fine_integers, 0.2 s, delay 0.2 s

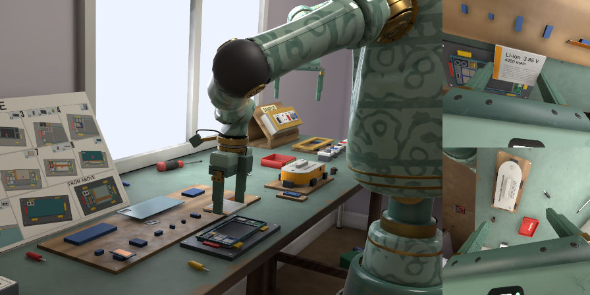R 384 -198 257, 0 1 -100, 88 48 0, 110. L 334 269 55, 1 0 -100, 0 -100 0, 85. Camera -214 1259 415, 49 -85 -20, -86 -51 5
38390,-19841,25652,-15997,-27016,-93,11000,33386,26860,5489,31387,-22,81,8533

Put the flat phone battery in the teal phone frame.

38396,-19852,25654,-16003,-27023,-84,11000,28352,30726,4056,31405,-13,12,8222
